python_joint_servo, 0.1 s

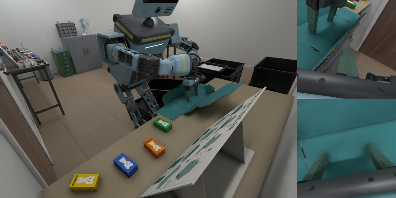R joints 114 10 -99 99 -107 80 -90, 469 24 16, 18 1 -98, 3 -100 0, 87. L joints 44 70 -54 137 -97 15 -34, 341 117 36, 30 -88 -36, -94 -34 6, 0. Torso joints 377. Base. Camera 870 -717 478, -64 58 -50, 69 72 -5
right.servo_j([1.995, 0.175, -1.736, 1.726, -1.868, 1.400, -1.577])
right.gripper.move(0.087)
left.servo_j([0.759, 1.222, -0.936, 2.390, -1.685, 0.262, -0.588])
left.gripper.move(0.000)
torso.move(0.377)
base.move(0.000, 0.000, 0.000)

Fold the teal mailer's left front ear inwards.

right.servo_j([1.984, 0.181, -1.742, 1.725, -1.873, 1.388, -1.582])
right.gripper.move(0.088)
left.servo_j([0.762, 1.220, -0.937, 2.389, -1.685, 0.266, -0.587])
